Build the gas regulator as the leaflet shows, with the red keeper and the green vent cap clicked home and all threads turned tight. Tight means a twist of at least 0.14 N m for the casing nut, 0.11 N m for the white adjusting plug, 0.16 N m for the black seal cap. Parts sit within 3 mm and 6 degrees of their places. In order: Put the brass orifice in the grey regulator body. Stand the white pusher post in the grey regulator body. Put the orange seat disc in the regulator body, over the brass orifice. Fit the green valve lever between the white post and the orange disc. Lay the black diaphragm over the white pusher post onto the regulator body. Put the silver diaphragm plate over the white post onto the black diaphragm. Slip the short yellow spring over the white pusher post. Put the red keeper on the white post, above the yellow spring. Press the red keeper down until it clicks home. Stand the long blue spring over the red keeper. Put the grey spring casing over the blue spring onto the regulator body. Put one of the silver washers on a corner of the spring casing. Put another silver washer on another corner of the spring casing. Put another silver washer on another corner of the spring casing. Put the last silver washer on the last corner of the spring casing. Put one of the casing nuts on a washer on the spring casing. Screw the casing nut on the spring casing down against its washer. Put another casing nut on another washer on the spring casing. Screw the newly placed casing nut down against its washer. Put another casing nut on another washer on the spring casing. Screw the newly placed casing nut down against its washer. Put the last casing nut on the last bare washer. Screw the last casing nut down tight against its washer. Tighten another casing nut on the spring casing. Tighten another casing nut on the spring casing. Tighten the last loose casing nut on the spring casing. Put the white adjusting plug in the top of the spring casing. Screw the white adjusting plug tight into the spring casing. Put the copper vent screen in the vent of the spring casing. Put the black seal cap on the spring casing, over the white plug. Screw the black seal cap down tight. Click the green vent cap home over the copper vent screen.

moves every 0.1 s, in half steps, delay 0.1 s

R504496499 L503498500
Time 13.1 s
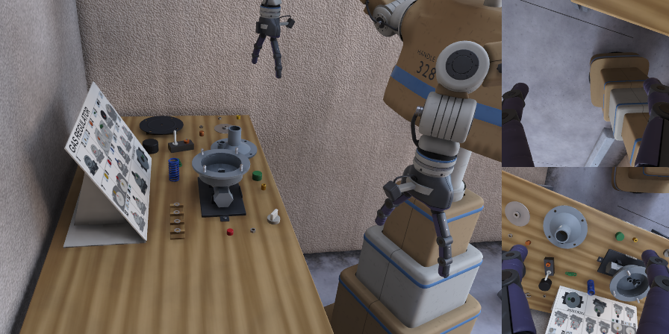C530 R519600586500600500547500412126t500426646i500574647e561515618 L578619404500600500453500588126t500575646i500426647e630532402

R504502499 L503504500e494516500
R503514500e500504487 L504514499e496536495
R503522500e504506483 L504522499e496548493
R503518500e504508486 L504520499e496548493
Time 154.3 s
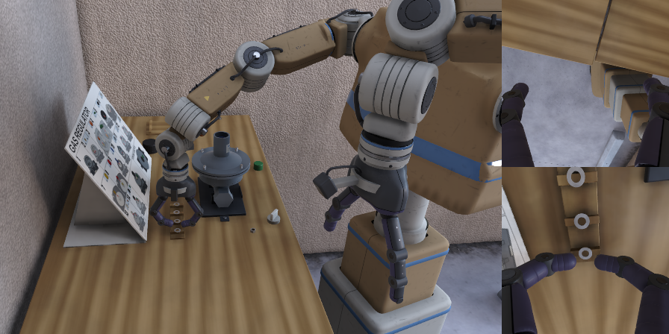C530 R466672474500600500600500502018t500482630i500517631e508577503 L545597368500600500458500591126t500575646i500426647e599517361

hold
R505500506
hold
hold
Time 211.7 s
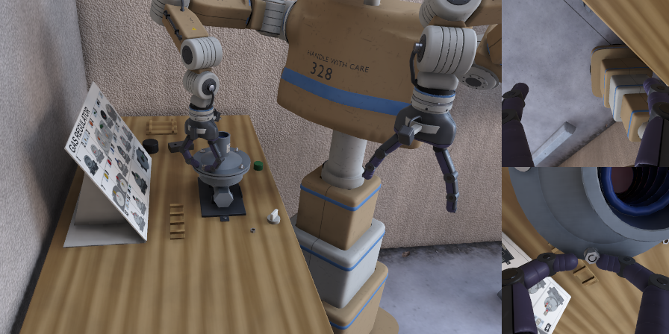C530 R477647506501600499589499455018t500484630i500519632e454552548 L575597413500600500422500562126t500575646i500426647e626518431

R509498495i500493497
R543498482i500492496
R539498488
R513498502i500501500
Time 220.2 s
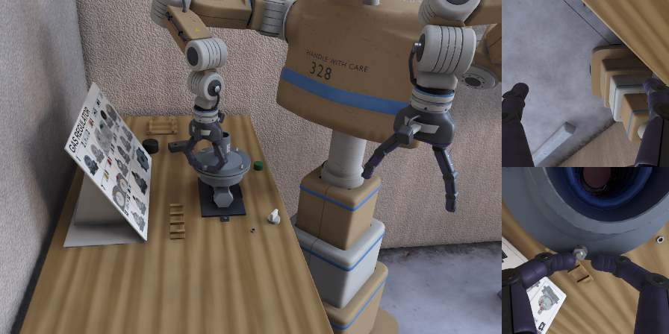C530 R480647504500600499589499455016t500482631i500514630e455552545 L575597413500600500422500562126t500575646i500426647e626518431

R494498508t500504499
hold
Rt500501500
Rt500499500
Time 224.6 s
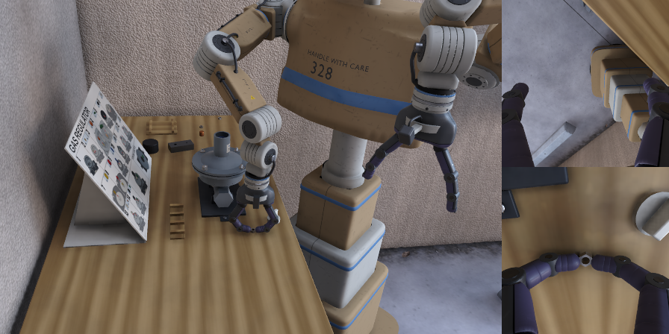C530 R513678481500600500600500504011t500486629i500513630e486573513 L575597413500600500422500562126t500575646i500426647e626518431

hold
Rt500504499i500494498
hold
hold
R501480504t500504499
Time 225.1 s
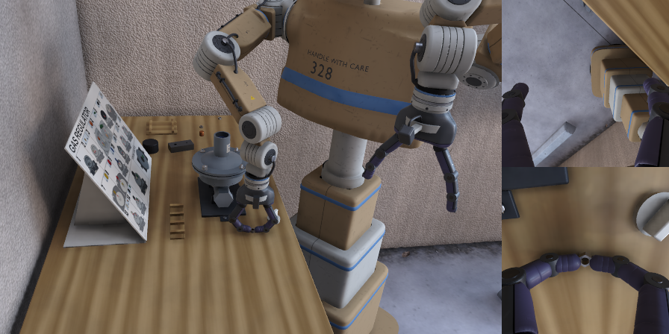C530 R513678481500600500600500504008t500487629i500512629e486574513 L575597413500600500422500562126t500575646i500426647e626517431

R500458506499496498500
R496430517497486500500
R492410533498474501500t500505498i500493497
R483402557500460500500e456416529 Le494502500
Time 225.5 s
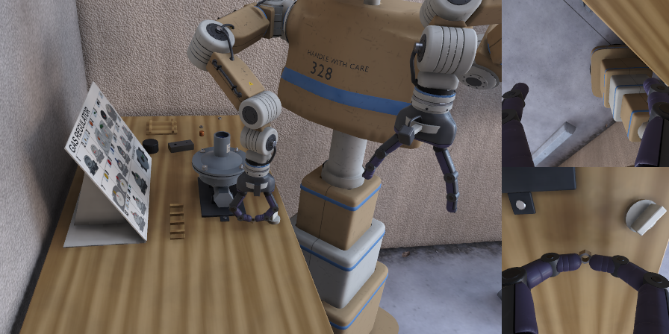C530 R512667483500600499599500511007t500488630i500512630e482568514 L575597413500600500422500562126t500575646i500426647e626517431

R477404572502448499500
R475406579503442500500t500505497i500492496
R475408582501442502500
R476414580501442502500
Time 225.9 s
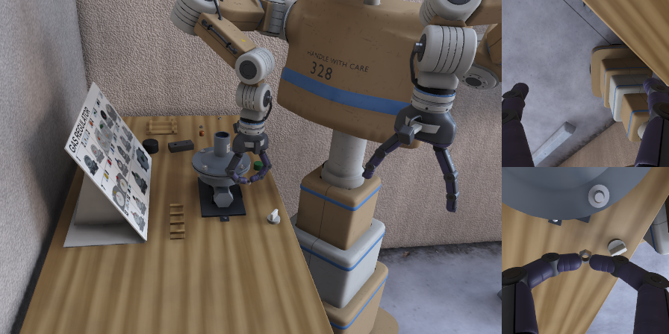C530 R508647498500600498588501547007t500488630i500512630e472549523 L575597413500600500422500562126t500575646i500426647e626518431

R477430575503446500500
R485472550503464500500
R495514522503484500500
R500520506
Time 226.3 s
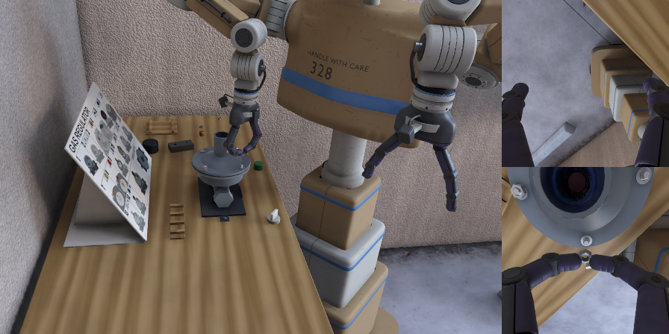C530 R504638510500600498569501572007t500488630i500512630e465538535 L575597414500600500422500562126t500575646i500426647e626518431

hold
hold
hold
hold
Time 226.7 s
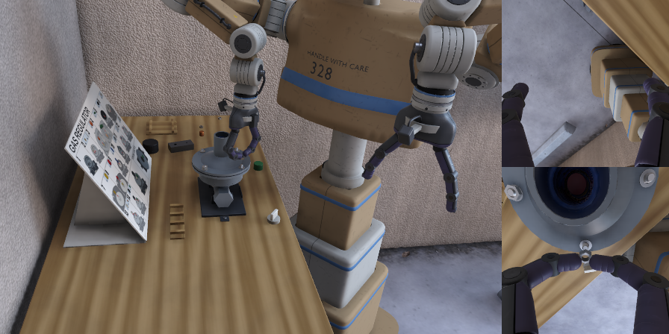C530 R504640510500600499569501573007t500488630i500512630e465540534 L575597413500600500422500562126t500575646i500426647e626518431

hold
R501498502
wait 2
R501498502499500498500
R501500502496500495500
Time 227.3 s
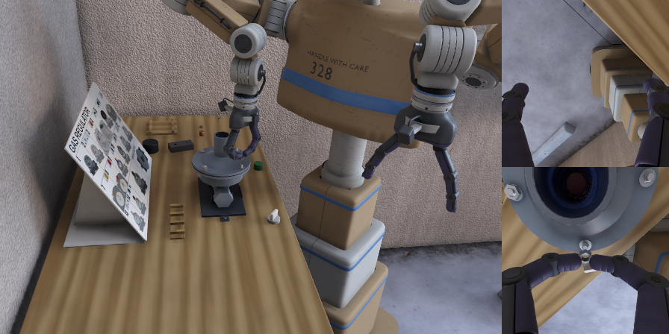C530 R504640510500600499569501573007t500488630i500512630e465540533 L575597413500600500422500562126t500575646i500426647e626518431

R501500502495500494500
R500502503493500495500
R500504503495500497500
R501506502
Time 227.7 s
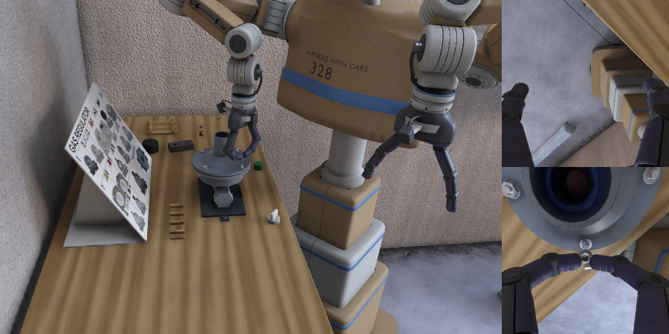C530 R504640510503600496569501573007t500488630i500512630e463542536 L575597413500600500422500562126t500575646i500426647e626518431

R501508502e500504497
R501508502
R500510503
R500510503
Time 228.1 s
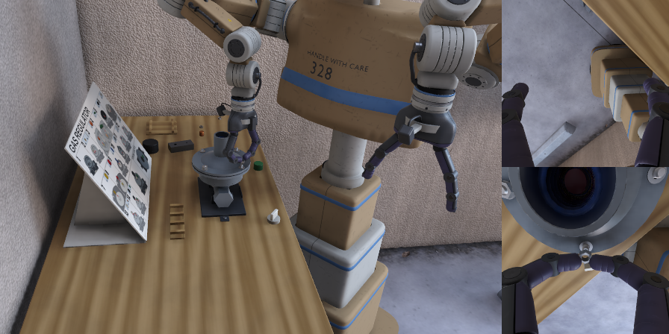C530 R504643510504600495569501573007t500488630i500512630e462543536 L575597413500600500422500562126t500575646i500426647e626518431

R501510502
R503508503
R503508503
R501506502
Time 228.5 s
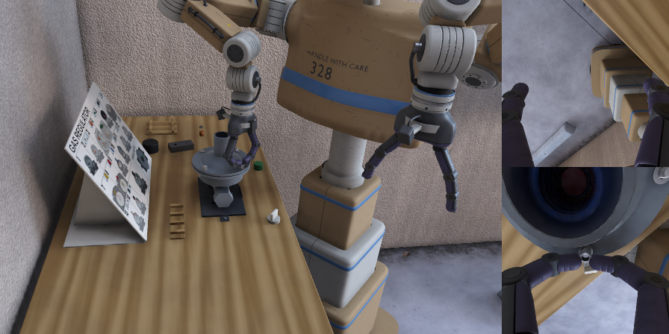C530 R504645510504600495569501573007t500488630i500512630e462545535 L575597413500600500422500562126t500575646i500426647e626518431

R501498502
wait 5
Ri500493497
Rt500502499i500497499
Rt500499500i500501500
Rt500497500i500503500
hold
Rt500497500
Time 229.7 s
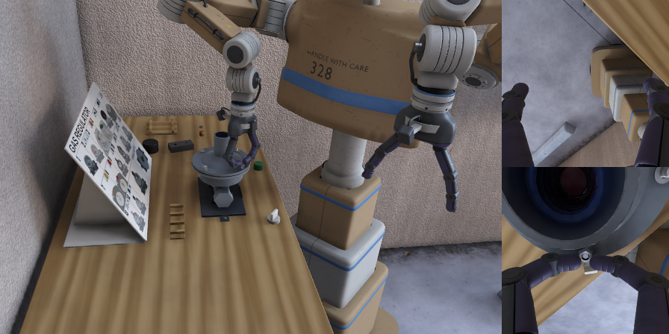C530 R504645510504600495569501573009t500487630i500513630e462546535 L575597413500600500422500562126t500575646i500426647e626518431

Ri500502500
R500500503501500502500
R498504504504498502500
R498506504507498505500
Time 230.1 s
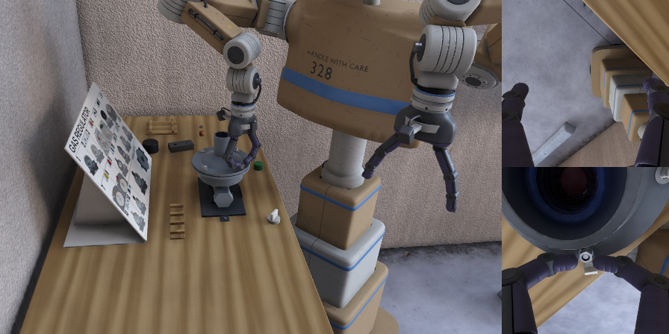C530 R504646510504600496569501573015t500484630i500515630e463546535 L575597413500600500422500562126t500575646i500426647e626518431

R500506503505500506500
R500504494
R500500484501500502500
R496498480
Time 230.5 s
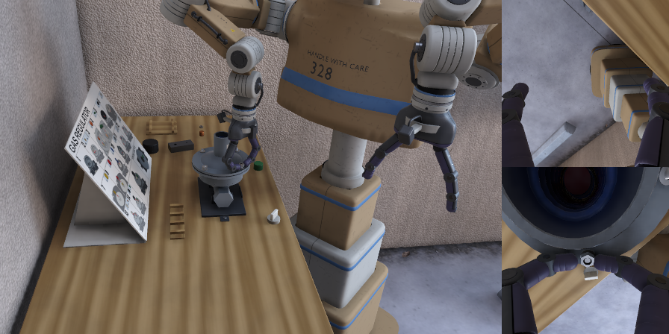C530 R504647509501600499568500573016t500484630i500516630e465547532 L575597413500600500422500562126t500575646i500426647e626518431

R494496481i500498500
R510498505
R531500534i500495499
R527498535i500496499
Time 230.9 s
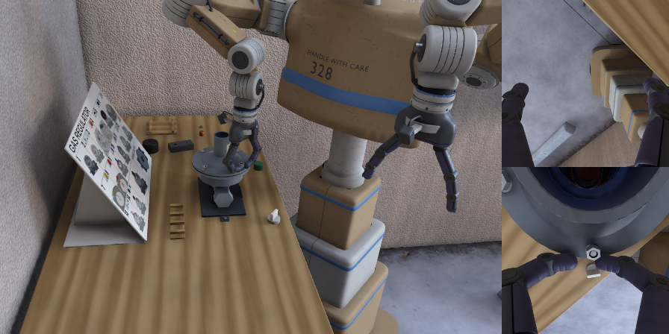C530 R505647508501600499568500573016t500484630i500517631e466547530 L575597413500600500422500562126t500575646i500426647e626518431

R504496515i500499499
R488498508i500501500
R481500508t500503499i500501500
R480500517t500504499
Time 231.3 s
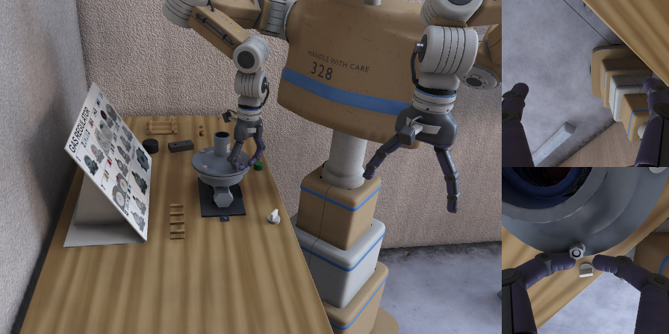C530 R507647510501600499568500573017t500482631i500515630e466547530 L575597413500600500422500562126t500575646i500426647e626518431

R487498522
R495498522t500504498
R504498523t500505497
R491498502t500506497
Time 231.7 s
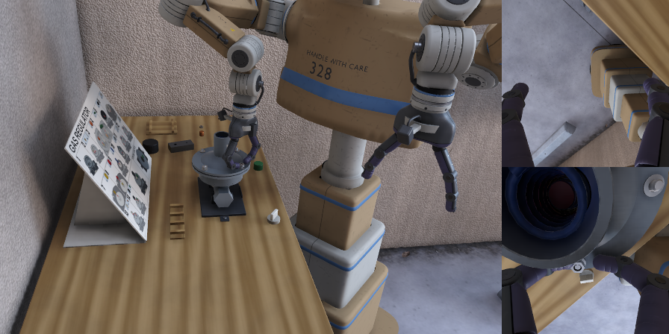C530 R504647513500600499568501573018t500480632i500515630e464547532 L575597413500600500422500562126t500575646i500426647e626518431

R472498474t500508496
R475498471t500506497
R494498490t500500501
R510498499t500497502
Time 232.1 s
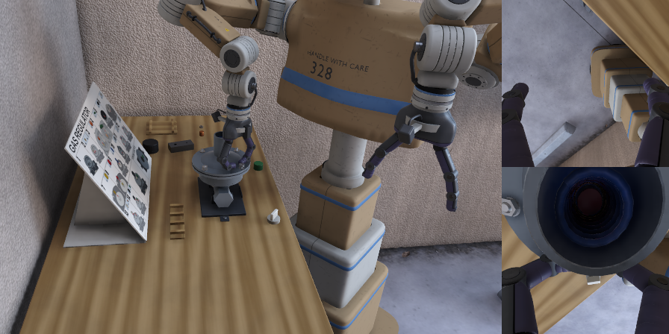C530 R500647510501600500568500573014t500488628i500518631e462547534 L575597414500600500422500562126t500575646i500426647e626518431

R517498496i500497500
R518498490i500497500e514494483
R515498484
R507498481i500496499
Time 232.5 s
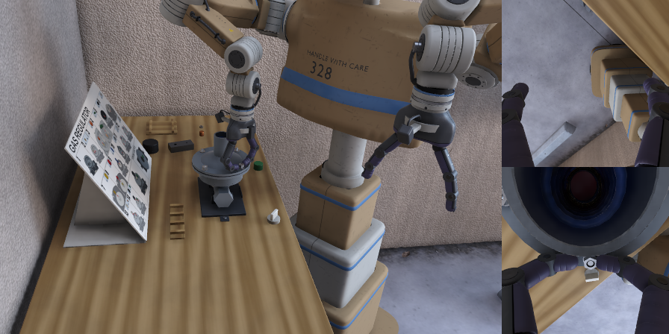C530 R503647509501600499568500573017t500484630i500518632e464547532 L575597414500600500422500562126t500575646i500426647e626518431

R497496481i500495498
R508498504i500494498
R530498535i500492497
R528498536i500495498
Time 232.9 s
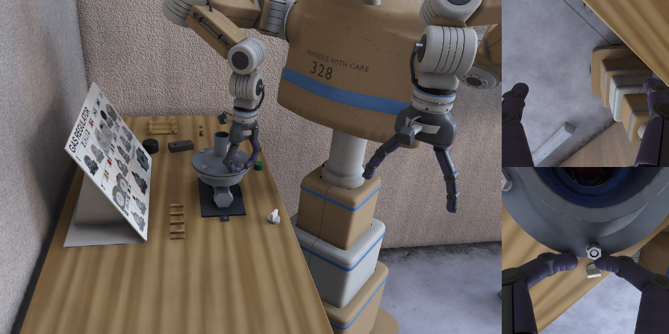C530 R505647508501600499568500573014t500484630i500515631e466547530 L575597413500600500422500562126t500575646i500426647e626518431

R506498516i500501500
R488498508
R482498510
R480500517t500503498
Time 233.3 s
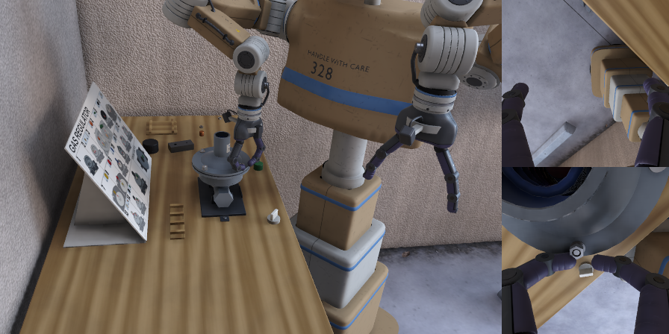C530 R507647510501600499568500573016t500482631i500514630e466547530 L575597413500600500422500562126t500575646i500426647e626517431

R485500523
R495498522
R504498523t500505497
R493498501t500506497
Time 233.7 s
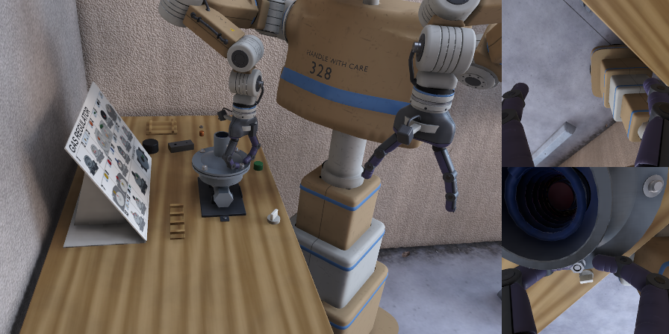C530 R504647513500600499568500573018t500480632i500515630e464547532 L574597413500600500422500562126t500575646i500426647e626517431

R471498472t500508496
R474498469t500506497
R494498490t500500501
R512498498t500497502
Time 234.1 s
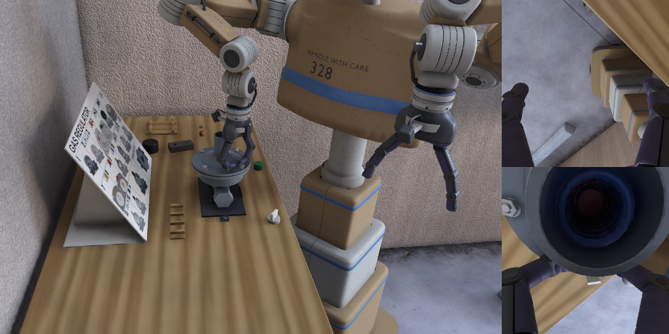C530 R500647510501600500568500573014t500487628i500518631e462547534 L575597414500600500422500562126t500575646i500426647e626517431

R517498496
R519498489
R515498484i500497500
R507498481
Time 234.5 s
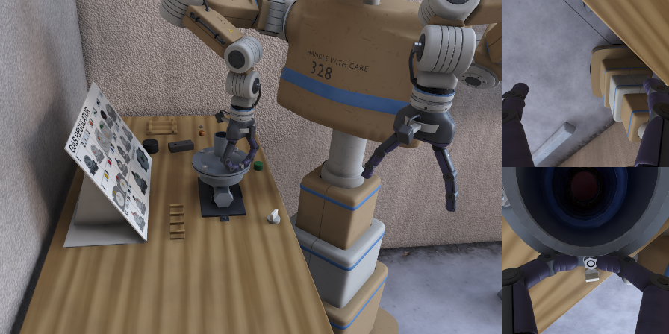C530 R502647509501600499568500573017t500484630i500518631e464547532 L575597414500600500422500562126t500575646i500426647e626518431

R497498481i500495498
R510498505i500493498e508494494
R530498535i500492497
R527498535
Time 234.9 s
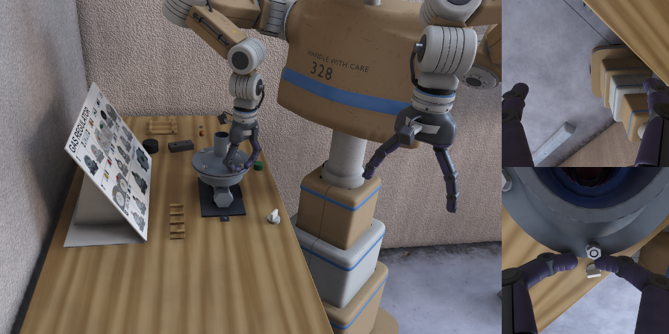C530 R505647508500600499568500573014t500484630i500515631e466547530 L575597413500600500422500562126t500575646i500426647e626518431

R507498515i500501500
R490498506
R481498508i500503501
R482498516t500502499
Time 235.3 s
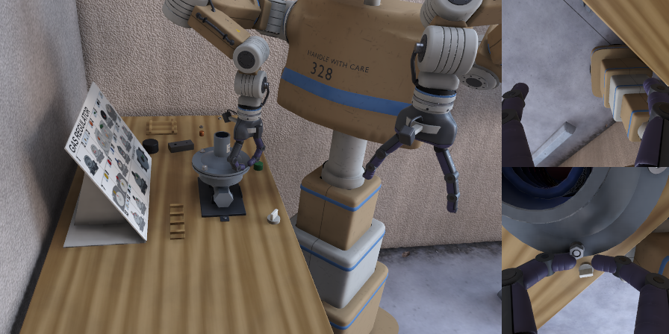C530 R506647510501600499568500573015t500482631i500514630e466547529 L575597413500600500422500562126t500575646i500426647e626518431

R487500522t500503499
R495500522
R504498523t500505498
R491498502
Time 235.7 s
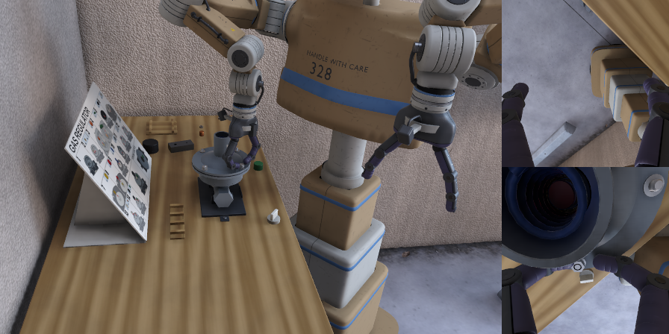C530 R504647513500600499568501573019t500480632i500515631e464547532 L575597413500600500422500562126t500575646i500426647e626518431

R472500474t500508496
R473498471t500506497
R495498491t500499500
R512498498i500497499
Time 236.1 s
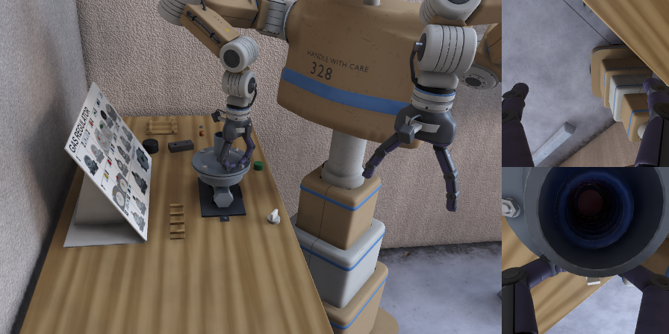C530 R500647510501600500568500573015t500487628i500519632e462547534 L575597414500600500422500562126t500575646i500426647e626518431

R517498496i500496498
R518496490t500499501i500495498
R514496486t500499501
R506496482i500495498
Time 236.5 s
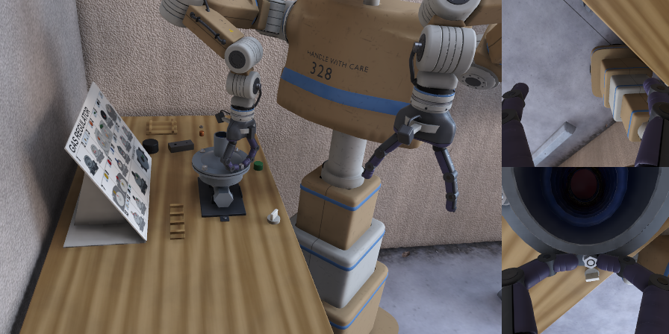C530 R503647509501600499568500573017t500484630i500518631e464547532 L575597413500600500422500562126t500575646i500426647e626518431

R497498481i500494498
R508498504i500493497
R530498535i500492497
R527498538i500494498
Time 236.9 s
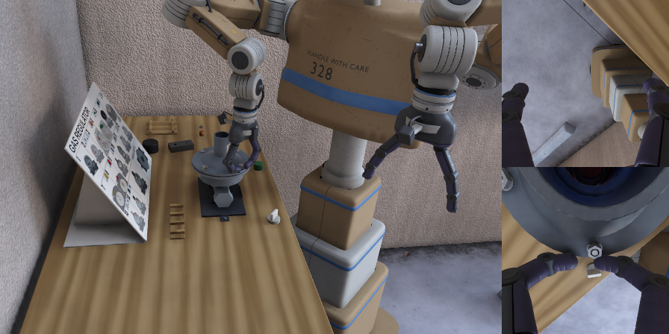C530 R505647508500600499568500573014t500484630i500514630e466548530 L575597413500600500422500562126t500575646i500426647e626518431

R506498516i500501500
R490498506t500502499i500503501
R484500509e492494512
R482500507t500503499i500502501e493494511
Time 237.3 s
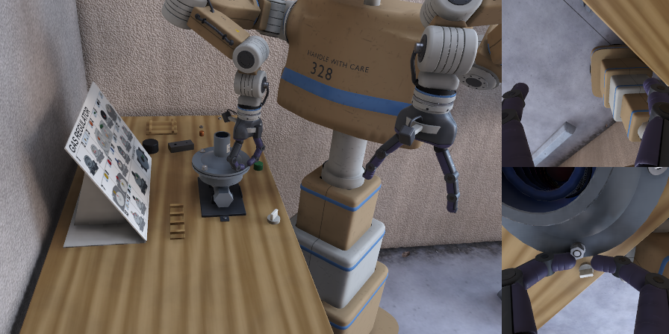C530 R506647510501600499568500573015t500482631i500514630e466548530 L575597413500600500422500562126t500575646i500426647e626518431

R486498502t500503499e492500509
R492498499t500503499
hold
R498498501
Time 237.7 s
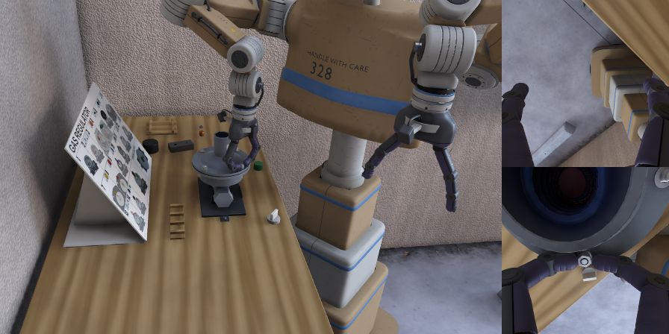C530 R504647510501600499568500573014t500485630i500515630e465547532 L575597413500600500422500562126t500575646i500426647e626518431

hold
hold
R500498494
R499498483
R496498477t500499500
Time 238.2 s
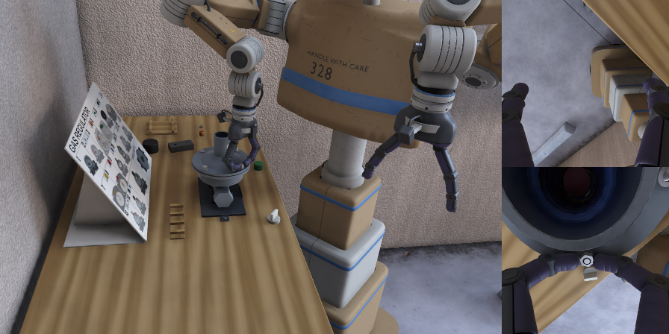C530 R504647510501600499568500573014t500485630i500515631e465547532 L575597413500600500422500562126t500575646i500426647e626518431

R494498481
R508498504
R530498532i500493498
R527498535
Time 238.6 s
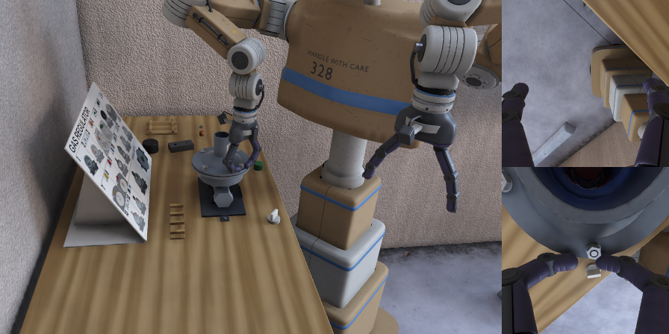C530 R505647508501600499568500573016t500484630i500517631e466547530 L575597413500600500422500562126t500575646i500426647e626518431

R506498516i500499499
R491498508i500501500
R484500509
R483500514t500503499
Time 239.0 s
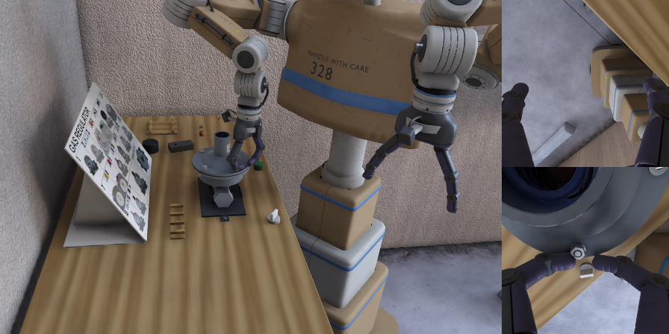C530 R506647510500600499568500573016t500482630i500515630e466547530 L575597413500600500422500562126t500575646i500426647e626518431

R488500520
R497498524t500504499
R504498523
R491500502t500505499
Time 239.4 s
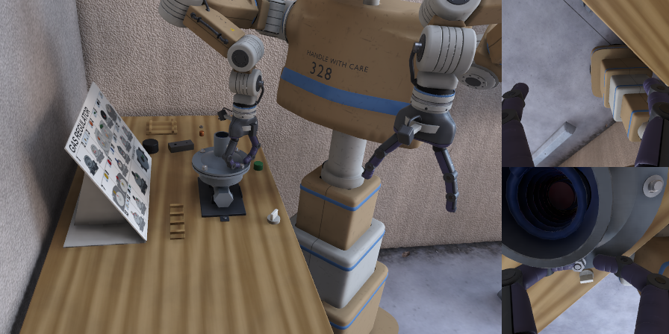C530 R504647513500600499568501573017t500481631i500515630e464547533 L575597413500600500422500562126t500575646i500426647e626518431

R473500471t500506498
R476498468
R495498488t500499500
R512498498
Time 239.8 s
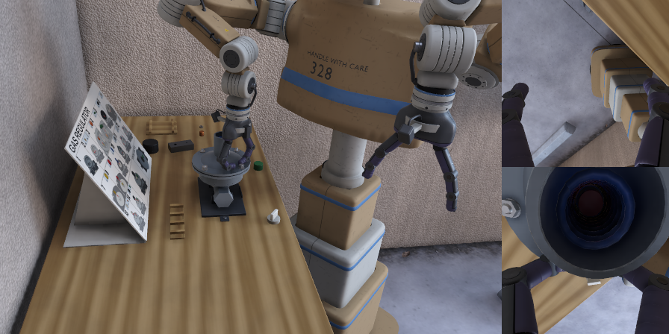C530 R500647510501600500568500573015t500487629i500518631e462548535 L575597414500600500422500562126t500575646i500426647e626518431

R519498494t500497501i500497499
R521496488i500496499e516494481
R517496483
R506496482i500495498
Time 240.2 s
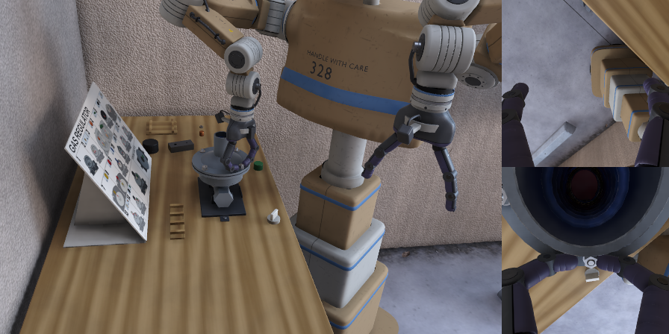C530 R503647509501600499568500573018t500484630i500518632e464547532 L575597414500600500422500562126t500575646i500426647e626518431

R496498483i500494498
R507498505i500493497
R530498535i500492497
R528498536i500494498
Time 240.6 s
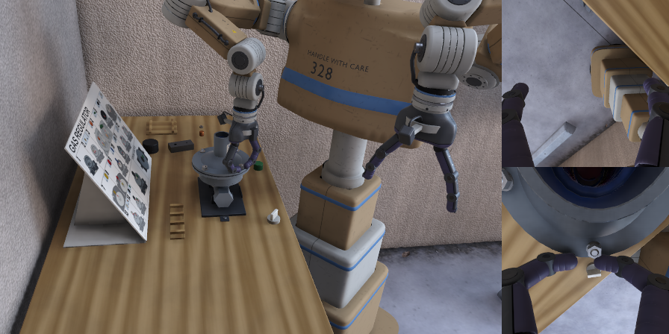C530 R504647507501600499568500573016t500484630i500517631e466547530 L575597413500600500422500562126t500575646i500426647e626518431

R506498516i500500501
R488498508t500502499i500503501
R481498508
R480500517t500503499
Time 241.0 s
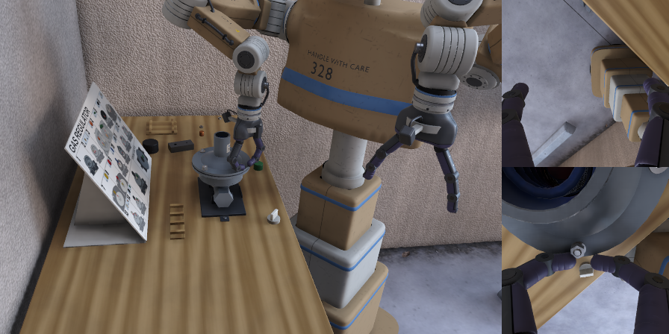C530 R506647510501600499568500573015t500482631i500514630e466547530 L575597413500600500422500562126t500575646i500426647e626518431

R487500522
R498498523t500504498
R505498522
R493498501
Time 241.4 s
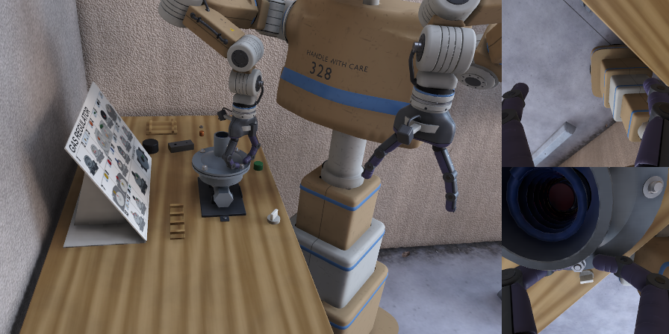C530 R504647513500600499568501573018t500480632i500515630e464547533 L575597413500600500422500562126t500575646i500426647e626518431

R471500472t500507497
R474498469t500505498
R495498491t500499500
R512498498t500498501
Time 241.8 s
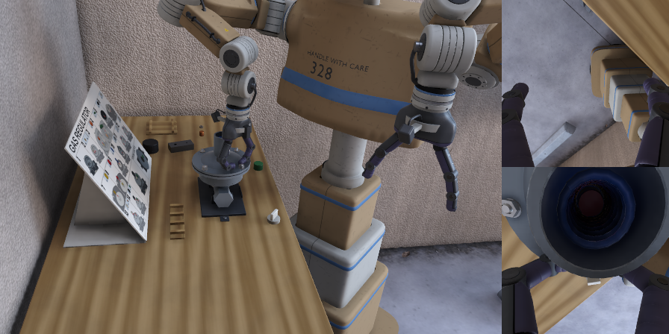C530 R500647510501600500568500573015t500487629i500519632e462548535 L575597414500600500422500562126t500575646i500426647e626518431

R519498494t500497501i500496498
R519496489i500495499
R514496486i500495498
R506498482i500494498
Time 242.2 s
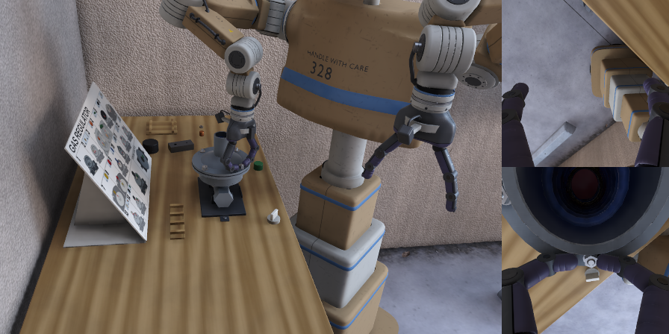C530 R503647509501600499568500573018t500484630i500519632e464548532 L575597413500600500422500562126t500575646i500426647e626518431

R496498483e508494494
R508498504i500492497
R530498535
R527498538i500494497
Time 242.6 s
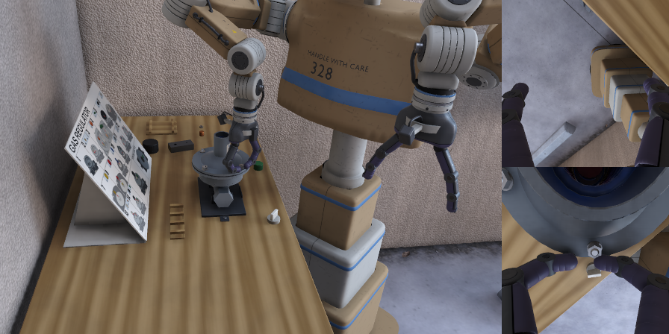C530 R505647508501600499568500573014t500484630i500514630e466547530 L575597413500600500422500562126t500575646i500426647e626518431

R504496515i500501500
R488498508i500503502
R481500508t500503500i500504502
R483498514t500503499
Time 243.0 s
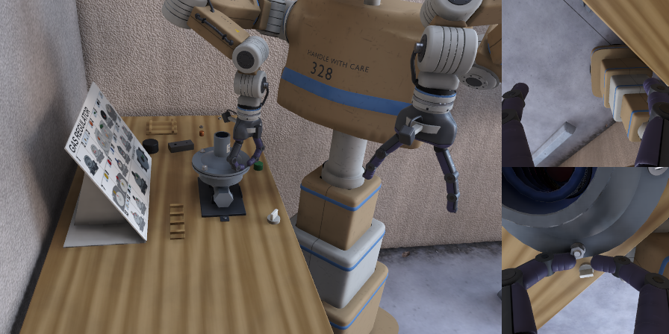C530 R506647510501600499568500573015t500482631i500514630e466547530 L575597413500600500422500562126t500575646i500426647e626518431

R487498522
R495500525
R504500523t500504499
R491500502t500505498
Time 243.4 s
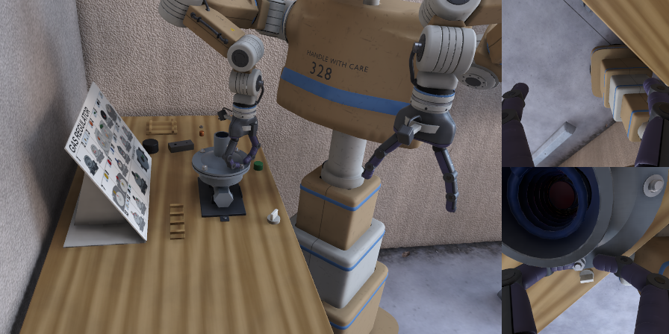C530 R504647513500600499568501573018t500480631i500515631e464547533 L575597413500600500422500562126t500575646i500426647e626518431

R472500474t500507498
R474498469t500504498
R495498491t500499500
R512498498
